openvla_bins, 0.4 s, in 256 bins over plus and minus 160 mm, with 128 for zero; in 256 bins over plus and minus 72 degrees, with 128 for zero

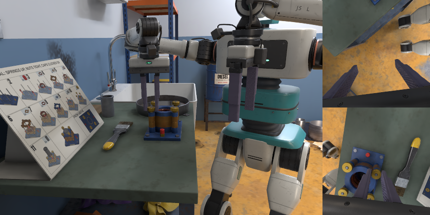R -34 -3 852, 3 96 28, -100 2 2, 27. L 210 8 646, 2 96 27, 60 -23 77, 106. Base. Camera 331, -2 -96 -27

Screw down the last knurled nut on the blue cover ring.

128 128 128 129 159 137 0 128 128 128 128 128 128 211 128 128 128
